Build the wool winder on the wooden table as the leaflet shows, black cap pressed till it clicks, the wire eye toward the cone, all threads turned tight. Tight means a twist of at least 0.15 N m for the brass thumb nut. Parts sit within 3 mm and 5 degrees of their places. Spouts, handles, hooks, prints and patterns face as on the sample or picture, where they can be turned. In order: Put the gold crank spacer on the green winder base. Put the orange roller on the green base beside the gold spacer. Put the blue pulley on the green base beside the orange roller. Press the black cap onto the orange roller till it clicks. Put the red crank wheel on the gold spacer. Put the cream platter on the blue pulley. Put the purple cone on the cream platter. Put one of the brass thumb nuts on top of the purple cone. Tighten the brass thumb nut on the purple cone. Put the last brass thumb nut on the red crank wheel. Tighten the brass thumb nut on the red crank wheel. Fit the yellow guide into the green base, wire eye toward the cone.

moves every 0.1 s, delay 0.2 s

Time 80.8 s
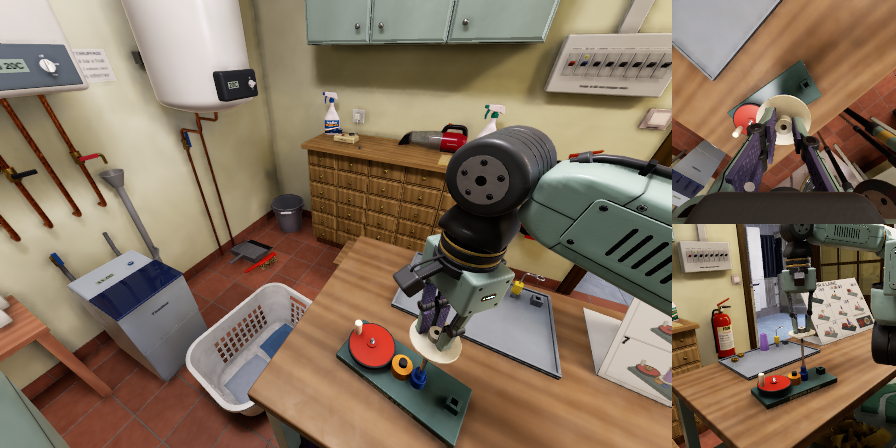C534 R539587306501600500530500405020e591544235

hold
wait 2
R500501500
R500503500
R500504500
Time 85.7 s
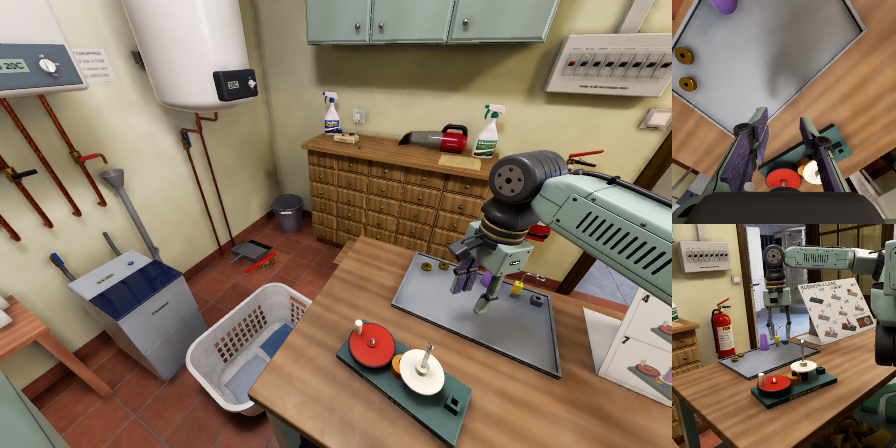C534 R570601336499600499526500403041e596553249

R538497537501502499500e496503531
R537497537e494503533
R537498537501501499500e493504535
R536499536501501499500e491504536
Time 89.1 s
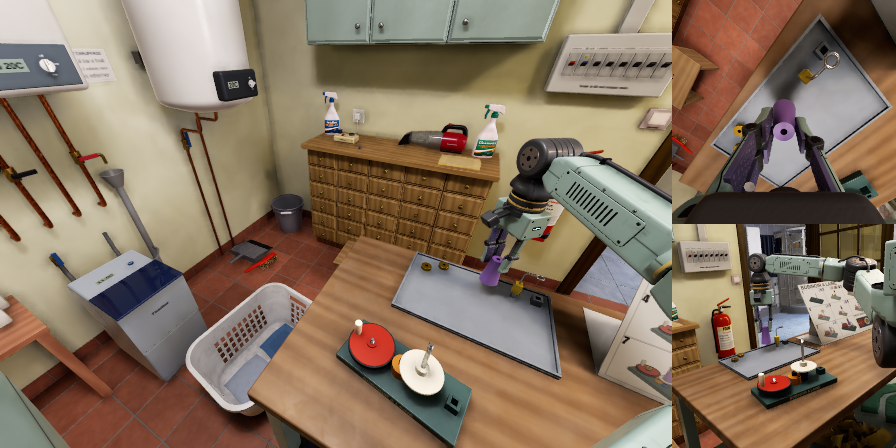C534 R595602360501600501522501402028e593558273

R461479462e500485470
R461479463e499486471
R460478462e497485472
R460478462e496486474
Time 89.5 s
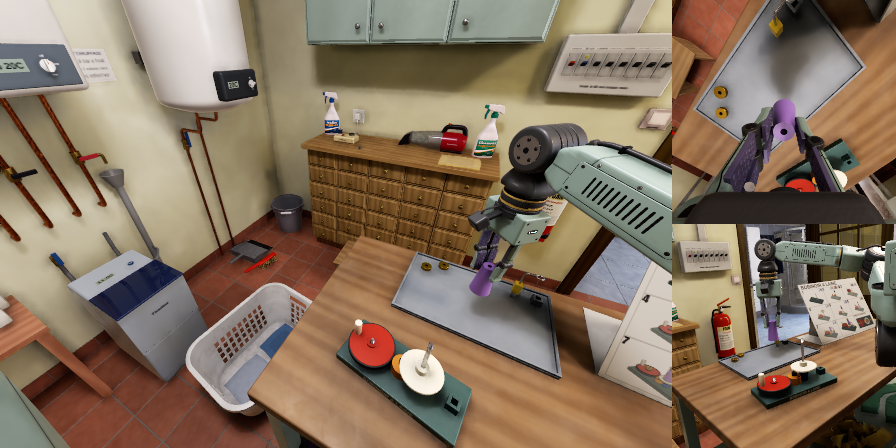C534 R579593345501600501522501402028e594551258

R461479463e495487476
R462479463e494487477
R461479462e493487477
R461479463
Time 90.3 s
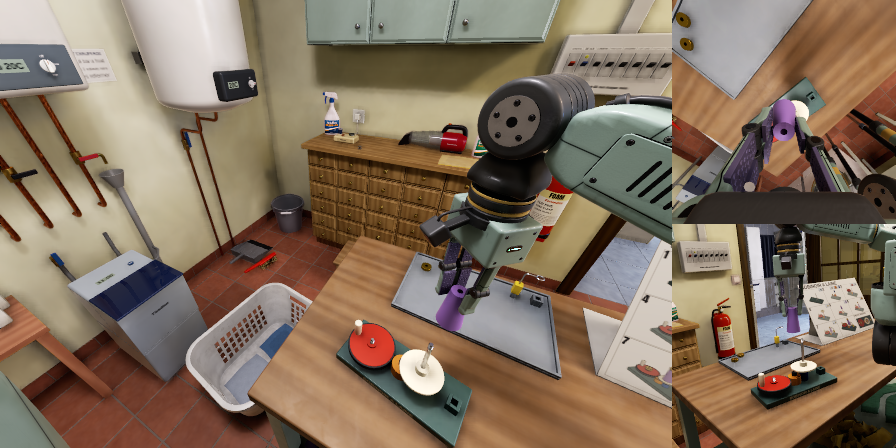C534 R545575311501600501522501402028e589540237

R492512492
R497516498
R499513500
R500508500
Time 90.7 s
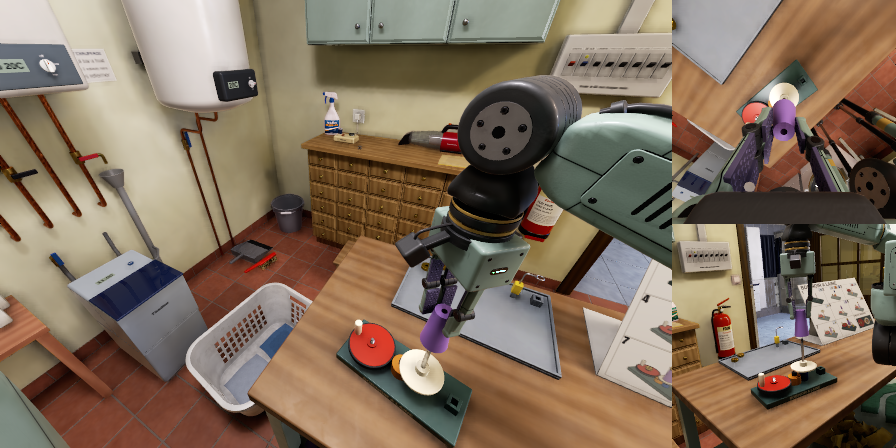C534 R539577306500600500522500402028e590542236

hold
R500500500
hold
hold
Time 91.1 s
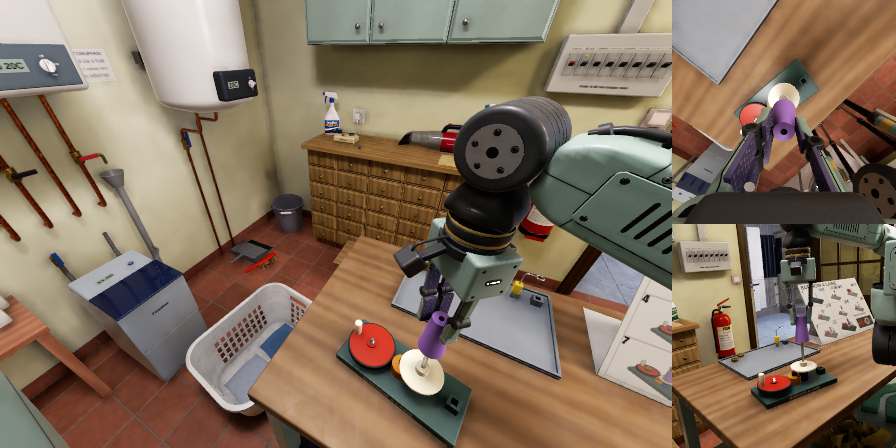C534 R539580306500600500522500402028e591544236

R500501500
R500503501501501500500
R500505501
R500506500
R500506500
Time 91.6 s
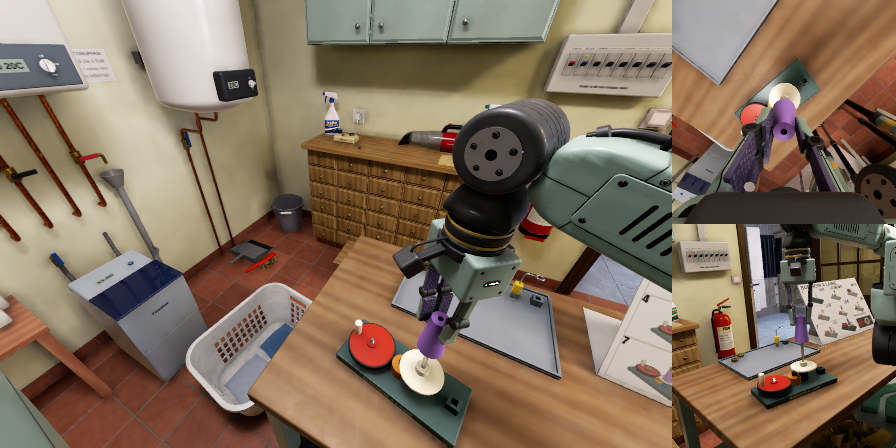C534 R539581306500600501521501402028e591544236

R500505500
R500505500
R500506500
R500506500
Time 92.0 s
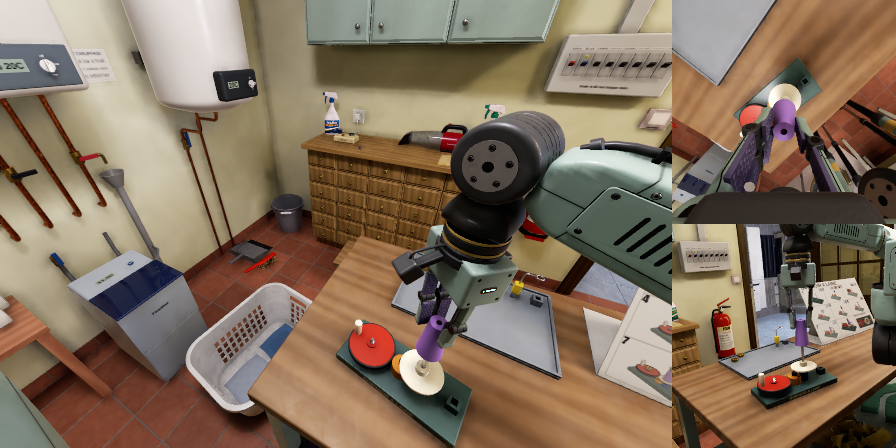C534 R539583306500600501521501402028e592545236

R500505500
R500503500
R500500500
hold
hold
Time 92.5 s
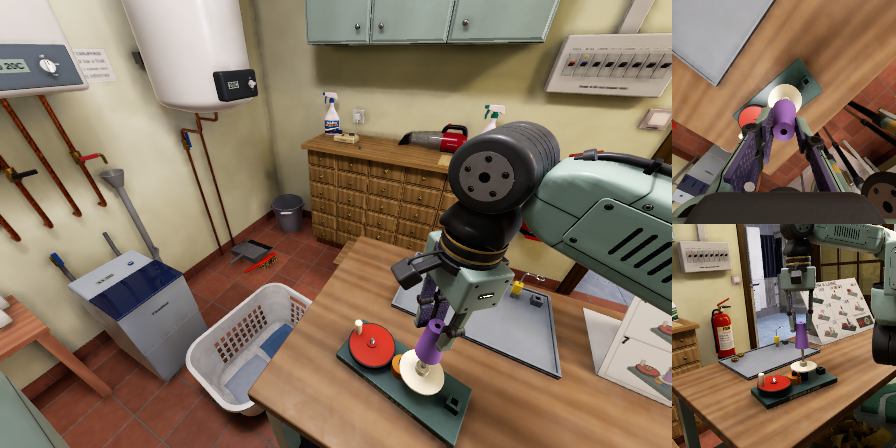C534 R539585306500600501521501402028e592546236

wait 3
R500501500
R499502501
hold
R499502500
R500502499
hold
R501502499
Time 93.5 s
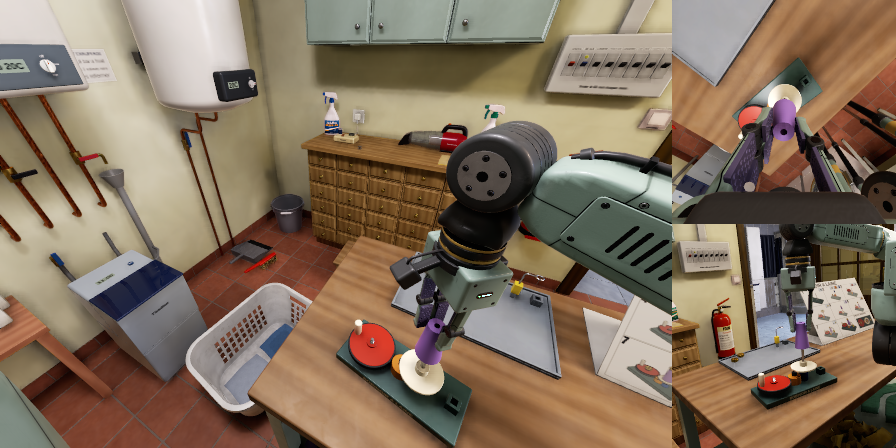C534 R539585306500600501521501402028e592546236

R502502499
R502502500499500500500
hold
R500500502
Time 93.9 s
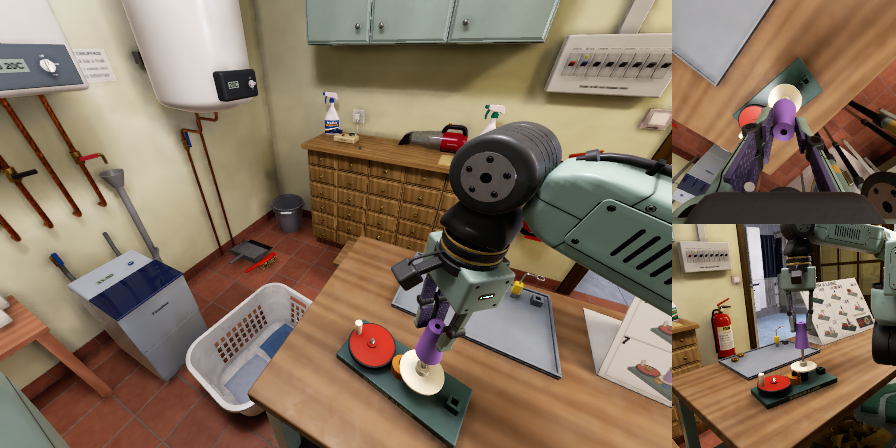C534 R539585306500600501521501402028e592546235

hold
R499499500
hold
hold
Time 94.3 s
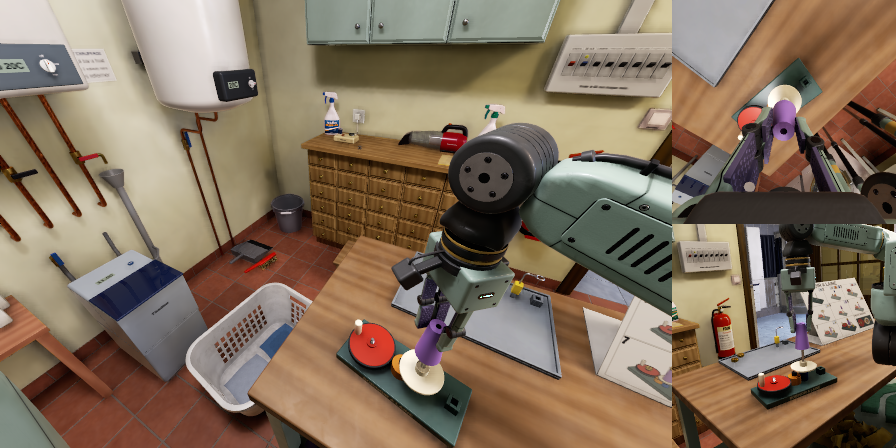C534 R540586307500600500521500402028e592546236

hold
R500502500
R500504500
R500505500
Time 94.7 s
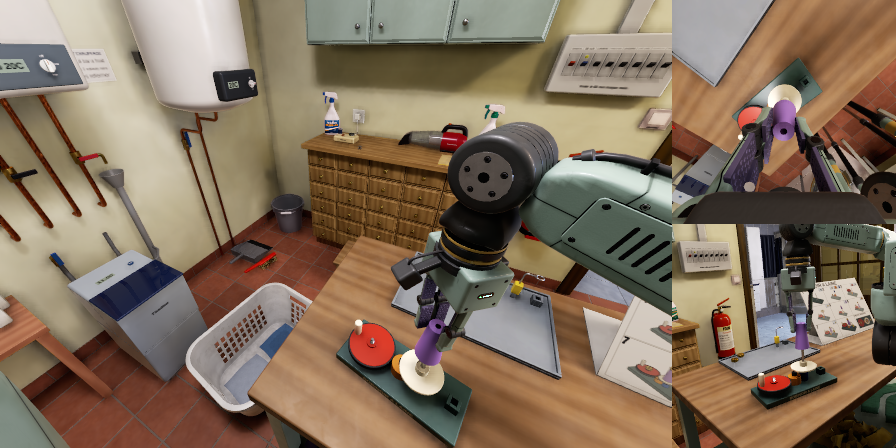C534 R539586306500600501521501402028e592546236

R500506500
R500506500
R500506500
R500505500
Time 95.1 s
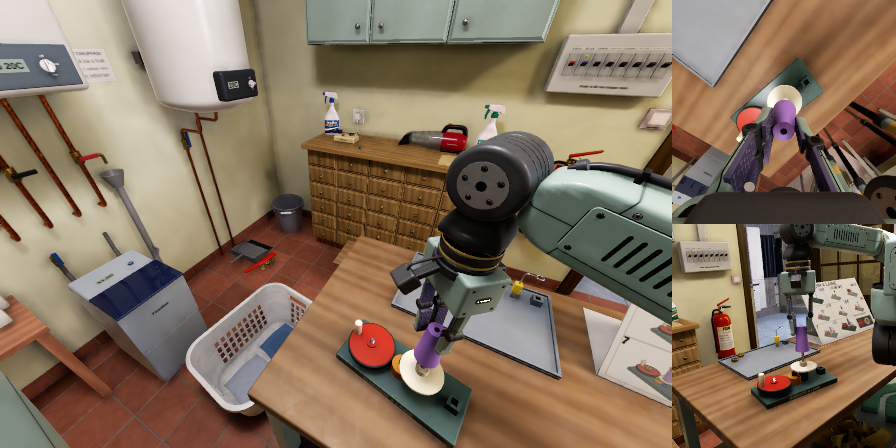C534 R539588306500600500521500402028e593547236

R500505500
R500506500
R500506500
R500506500
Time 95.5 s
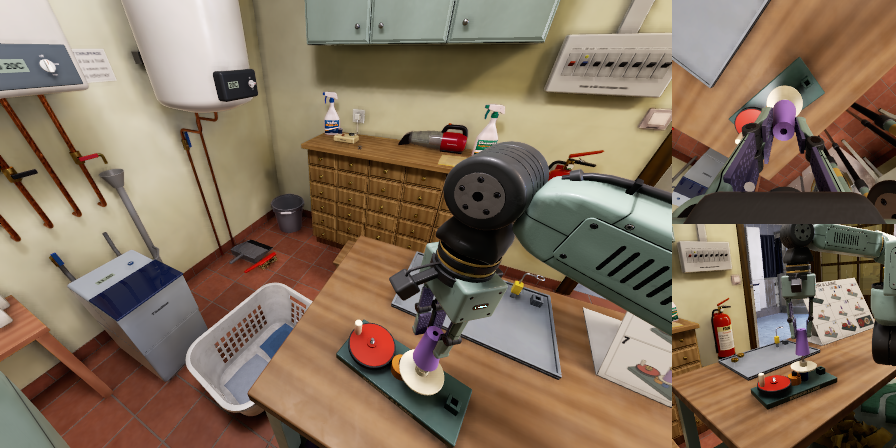C534 R539590306500600501521501402028e593548236

R500506500
R500506500
R500505500
R500506500
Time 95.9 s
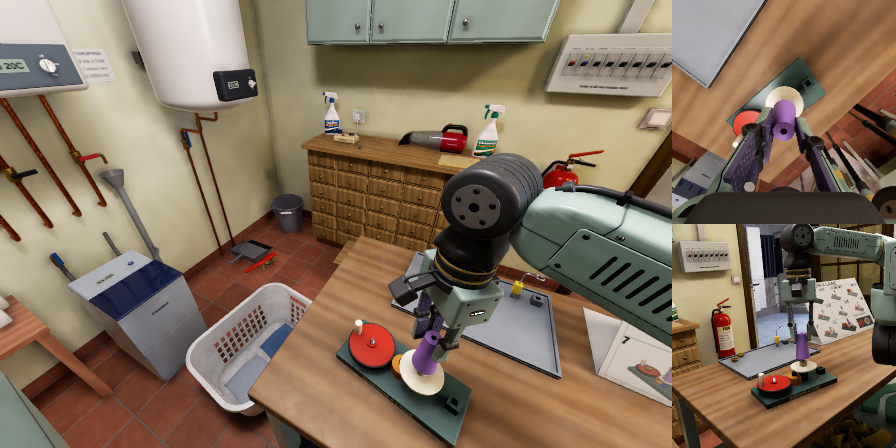C534 R539593306500600500521500402028e594549236

R500506500
R500506500
R500506500
R500506500
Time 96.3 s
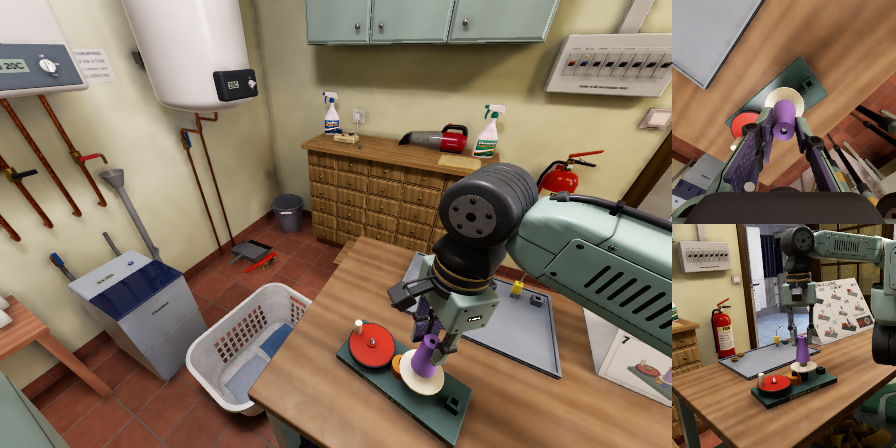C534 R539595306500600501521501402028e594550236

R500505500
R500505500
R500506500
R500505500
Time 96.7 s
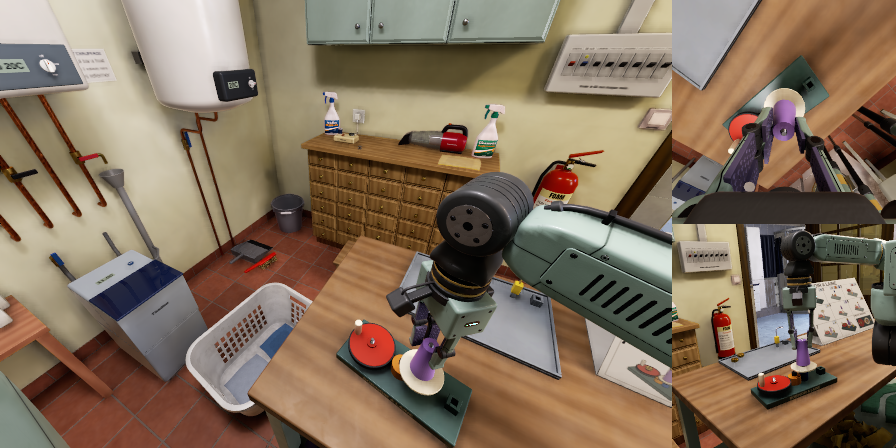C534 R539598306500600501521501402028e594551236

hold
hold
R501500500
R501500501
hold
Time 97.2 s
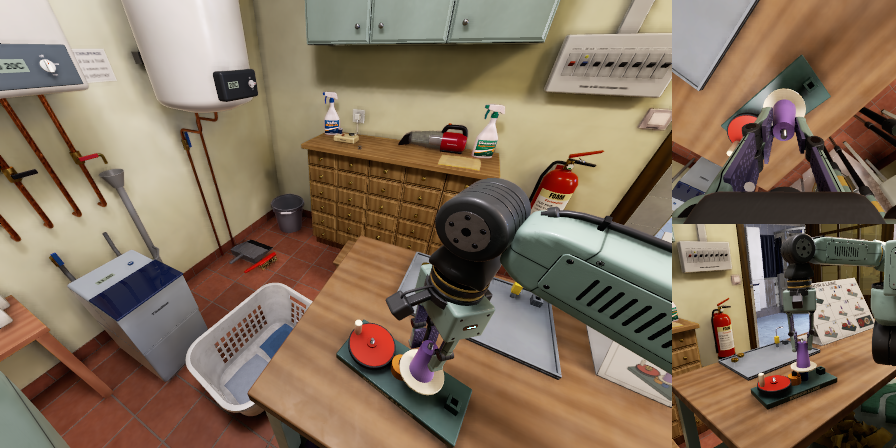C534 R539599306500600501521501402028e595552236

hold
R501500501500500500513
hold
hold
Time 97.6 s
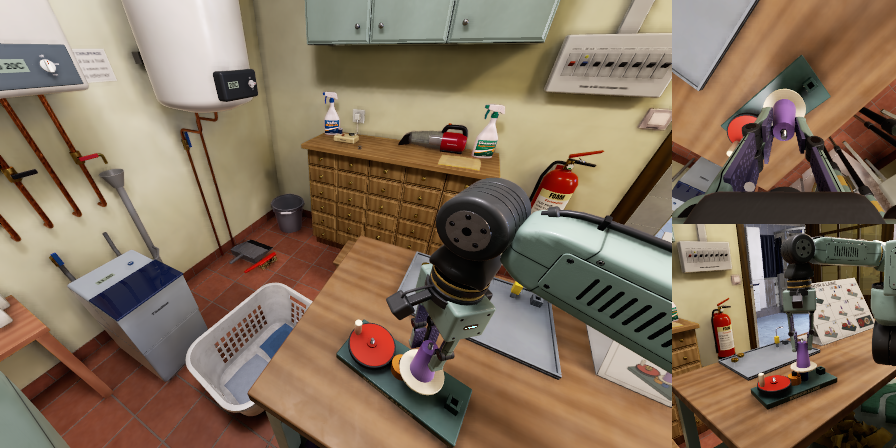C534 R539599306500600500521500402028e595552236

hold
hold
hold
hold
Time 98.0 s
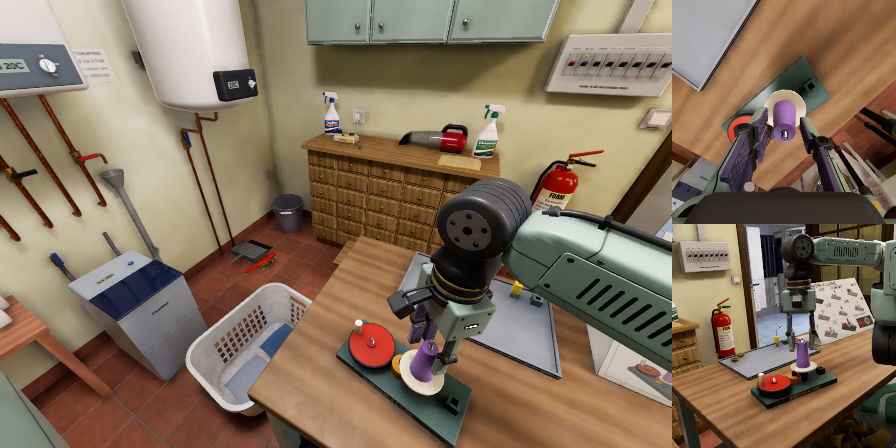C534 R540599307500600500521500402041e595552236

hold
R500491499
R500480500500499500500
R501467503500497500500
R503461509500493500500
R507471522500481500500
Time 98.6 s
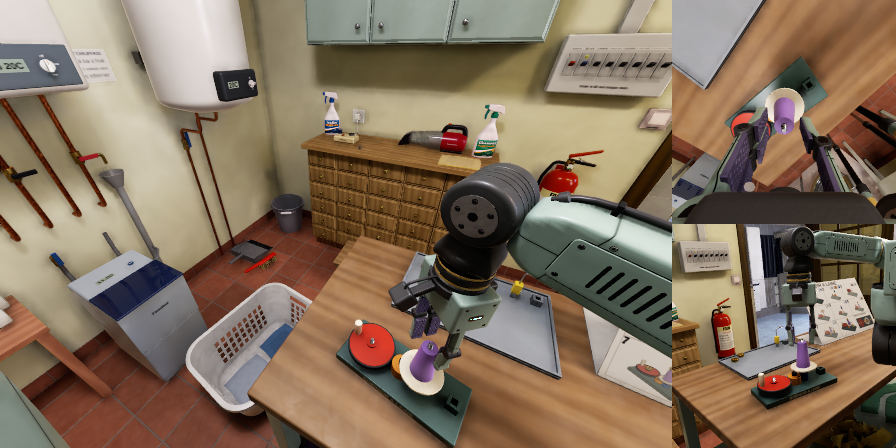C534 R540593307500600501522501402041e594551236

R512486535500470500500e504507538
R515503543500465500500
R515512544500463499500e503514538
R515518544500463499500e500510533
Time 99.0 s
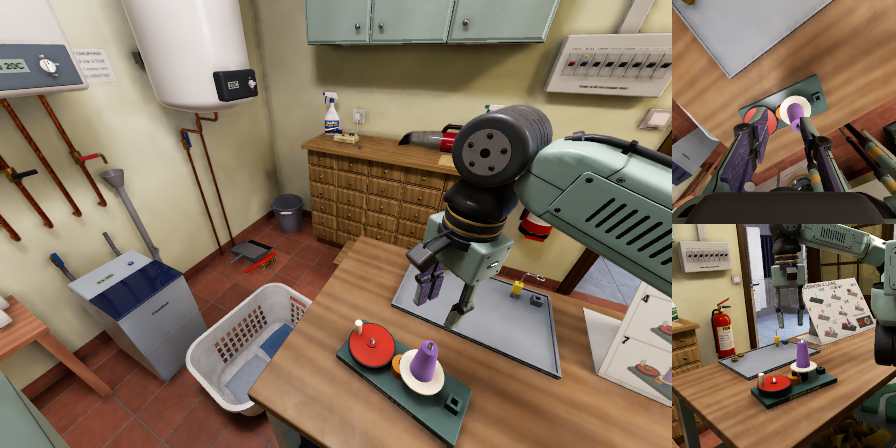C534 R543583317499600501550501414041e594550245

R515519544500464499500e498504527
R516520545501463500500e497505527
R516520544501463500500e498513530
R516520544501463499500e496510530
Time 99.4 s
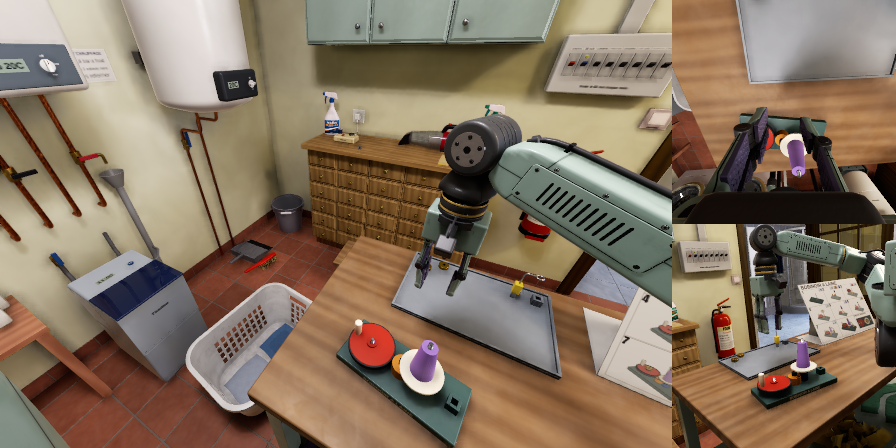C534 R549590336499600499587500451041e595554260

R515520544501463499500e493504528
R515519544501463499500e493508528
R516519544501463499500e493516531
R516520544501463500500e492518531
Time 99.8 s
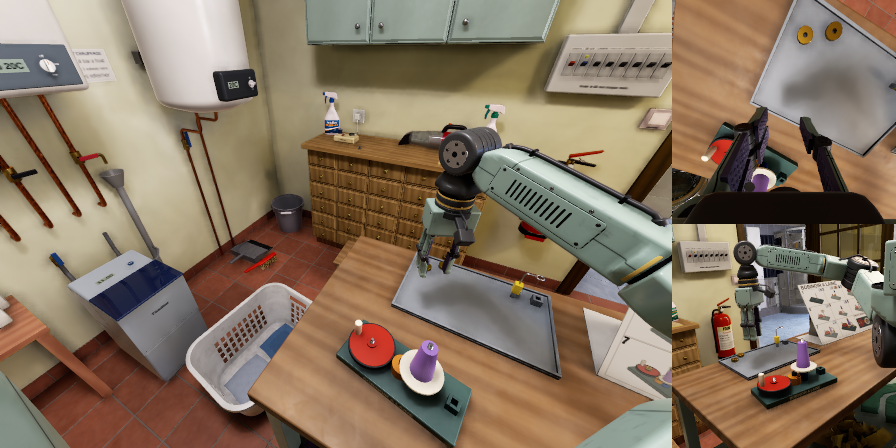C534 R557599356499600499600501509041e592559276

R515520544501463500500e489517532
R514520541502466499500e488514530
R513521537502469499500
R510520526501478499500
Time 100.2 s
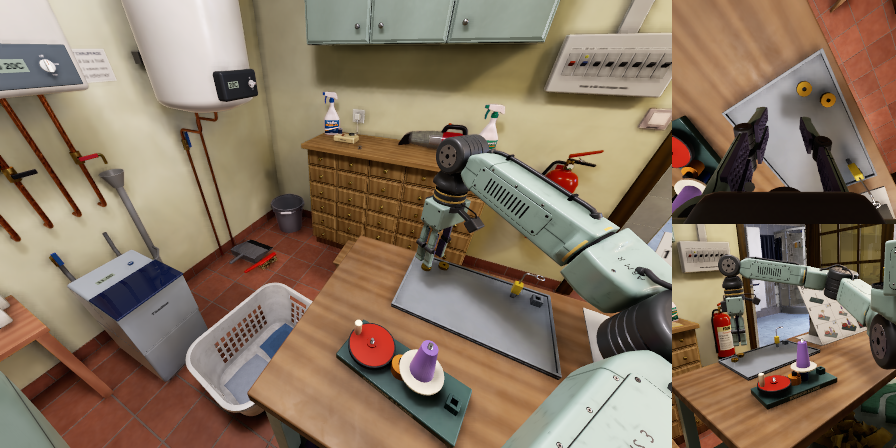C534 R562606372499600499585501553041e589564287

R505518513501489499500
R502510505501496499500
hold
R500501500
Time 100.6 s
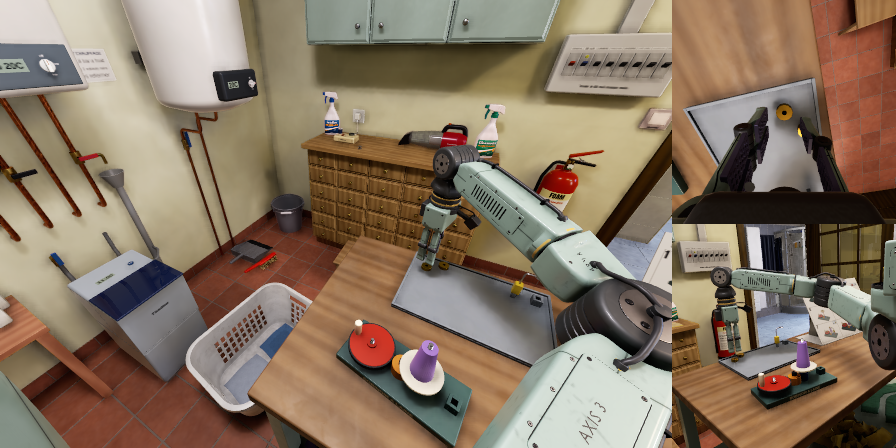C534 R565613381500600500568500573041e585569295

hold
hold
hold
R499507500
R499515500
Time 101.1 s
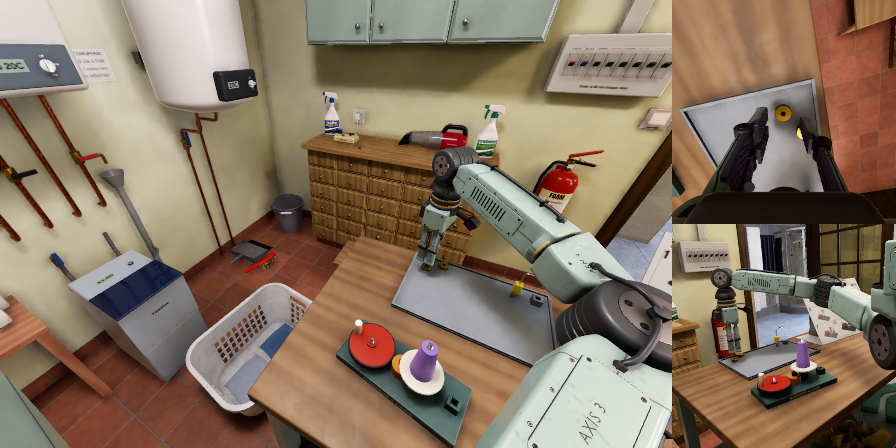C534 R565614381500600500568500573041e585570295

R500520500
R500519500
R500515500e502505498
R500510500
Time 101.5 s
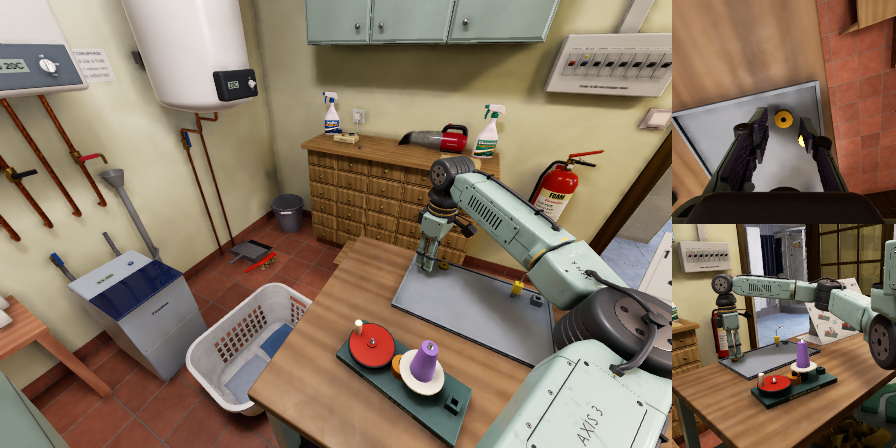C534 R565621381500600500568500573041e586574295

R500505499
hold
hold
R500500501500500500479
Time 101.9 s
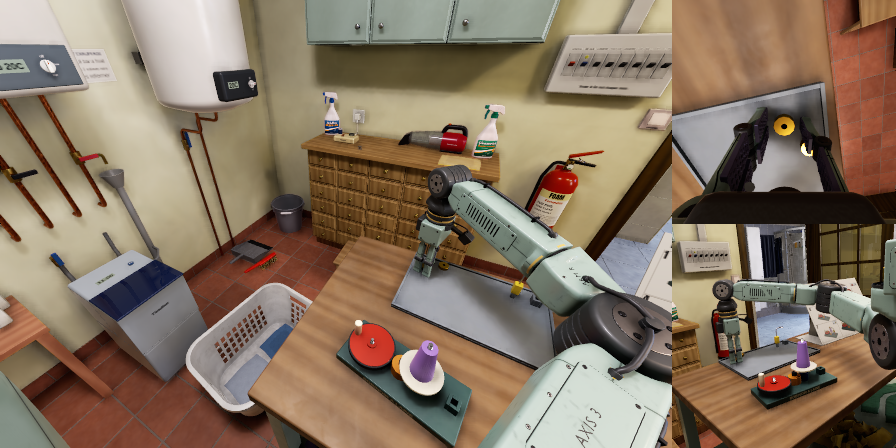C534 R565624381500600500568500573041e586575294

hold
R500500500
hold
hold
hold
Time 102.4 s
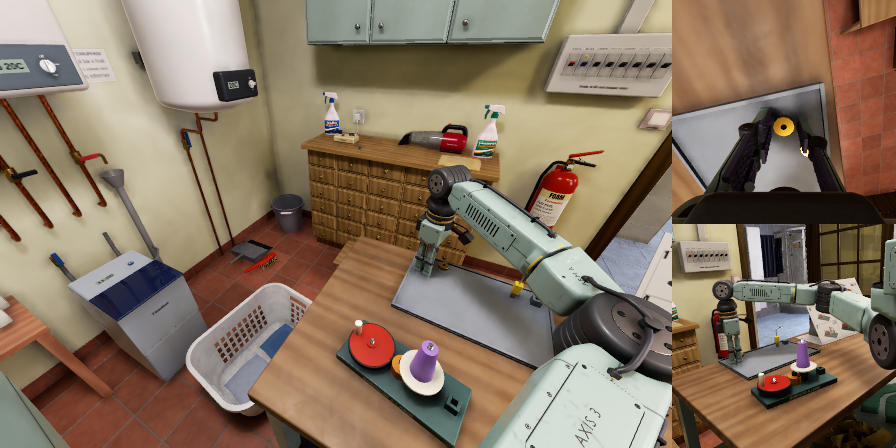C534 R565624381500600500568500573029e586575294

hold
R500500500500500500494
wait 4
R500490498500499500500
R498480494500497500500
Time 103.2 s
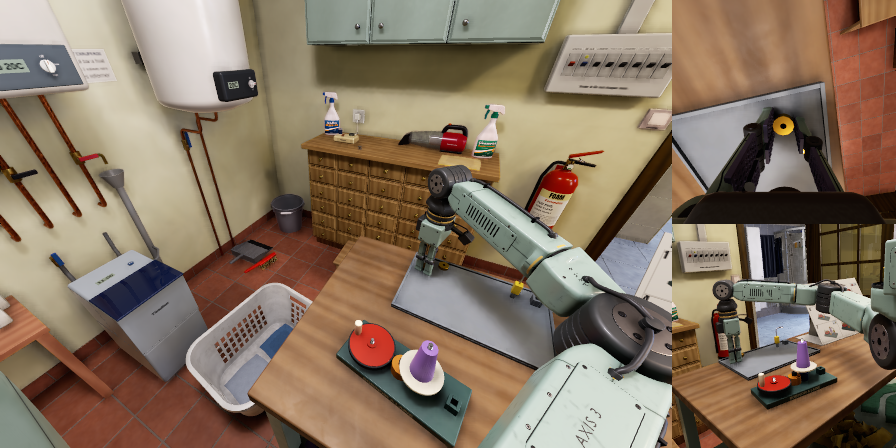C534 R565624381500600500568500573025e586575294

R493472480500492500500
R488472465500486500500e512487475
R485473455500482500500e514479466
R484476452499480501500e512474463
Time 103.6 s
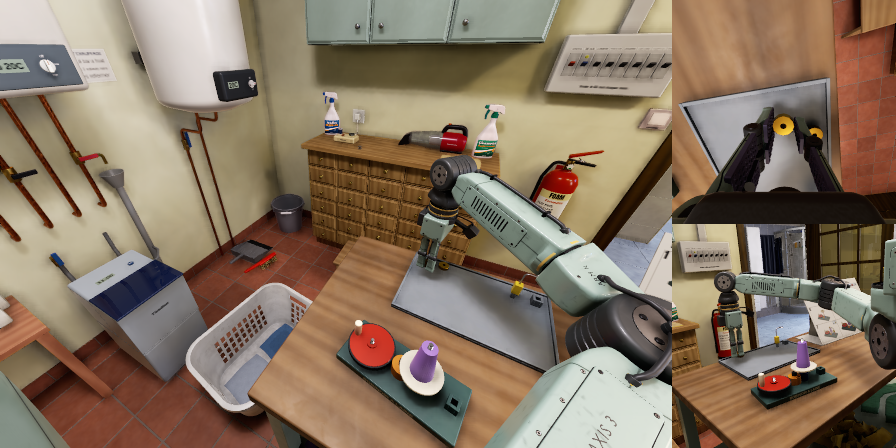C534 R562614373501600501559499580025e589570288

R483478452499480501500e510480465
R482478451499480501500e510489466
R483478451499480501500e507485466
R483478451498480500500e503477465
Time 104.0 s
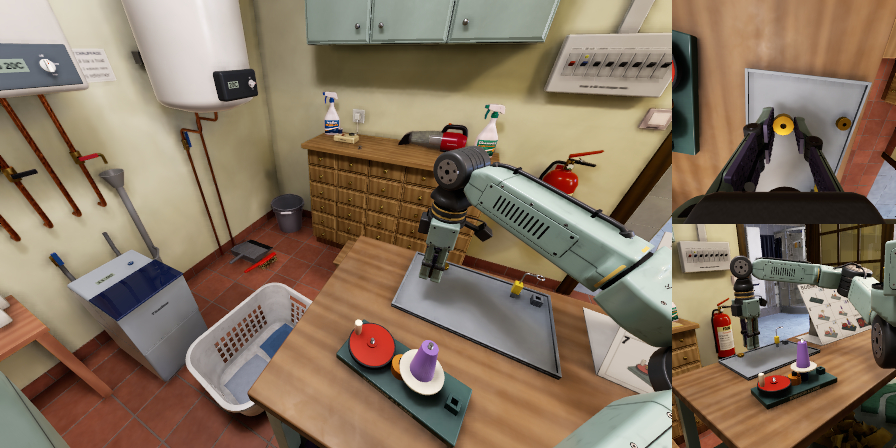C534 R556605356500600501538499593025e593563277

R483477450499480500500e503484465
R483478451499480501500e504495469
R483478451499480501500e504499472
R483478451499480500500e500490469
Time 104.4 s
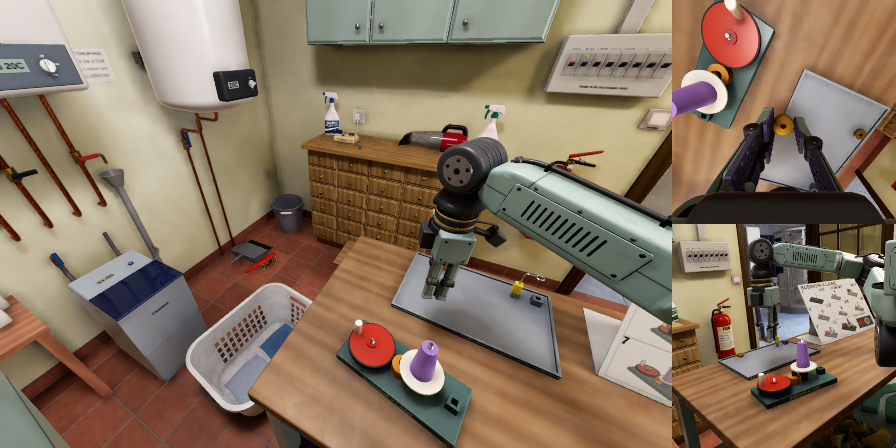C534 R549596335501600501510498599025e595557262

R483478452499481500500e497485467
R484480454498481501500e498492471
R487491464498485501500e501503482
R492502476499490501500e502508489
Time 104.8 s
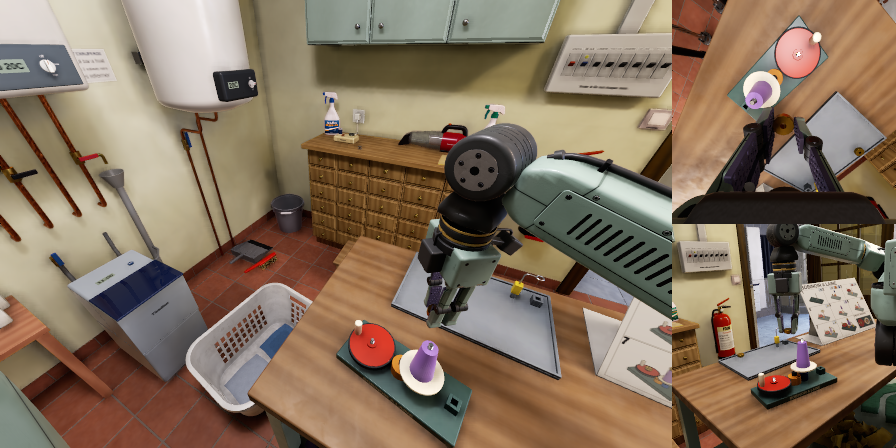C534 R542586313501600501478499598025e596553245

R496506489
R498506496499498500500
hold
R500501500500500500500
